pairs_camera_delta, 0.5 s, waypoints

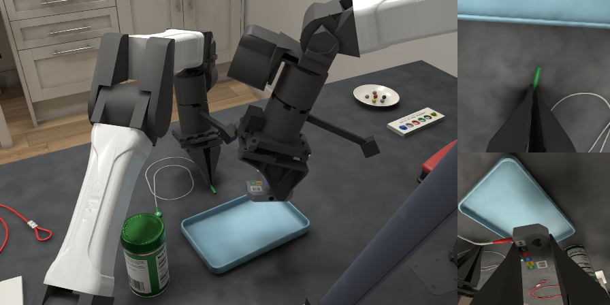R 79 52 700, -33 79 52, 7 57 -82, 34. L -35 52 858, 11 92 37, -92 23 -32, 4. Camera 559, 1 -81 -58

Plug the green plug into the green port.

R: position x=+1 y=+0 z=+0 rotation rx=+0.0 ry=+0.1 rz=-0.2 grip=-4 | L: position x=+6 y=-61 z=-37 rotation rx=+8.4 ry=+24.9 rz=-16.0 grip=-4
